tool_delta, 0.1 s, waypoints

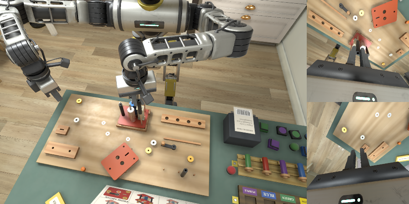R -357 558 381, 0 100 0, 66 0 -75, 15. L -50 517 331, 0 100 0, -98 0 -20, 13. Base. Camera 742, 0 84 54, 100 0 0

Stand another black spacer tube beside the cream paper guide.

R500500501500500499500 L501500505500500499487 B500500500
